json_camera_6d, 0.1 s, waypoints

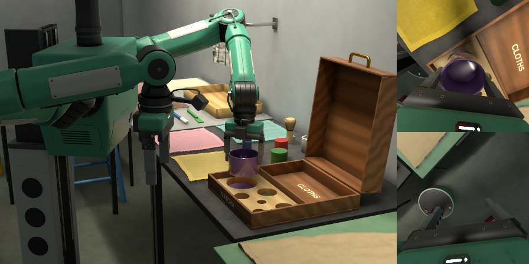R -81 71 1166, 1 95 30, -16 30 -94, 110. L 141 83 1800, 1 95 30, 93 10 -35, 94. Base. Camera 732, -1 -95 -30
{"right": {"position": [-0.081, 0.071, 1.166], "rotation": [0.988, 0.039, -0.152, -0.157, 0.301, -0.941], "gripper": 0.110}, "left": {"position": [0.141, 0.083, 1.800], "rotation": [0.360, -0.284, 0.889, 0.933, 0.098, -0.346], "gripper": 0.094}, "base": [0.000, 0.000, 0.000]}

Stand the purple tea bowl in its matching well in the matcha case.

{"right": {"position": [-0.081, 0.071, 1.166], "rotation": [0.988, 0.038, -0.152, -0.157, 0.300, -0.941], "gripper": 0.110}, "left": {"position": [0.138, 0.091, 1.798], "rotation": [0.364, -0.282, 0.888, 0.931, 0.100, -0.350], "gripper": 0.090}, "base": [0.000, 0.000, -0.001]}
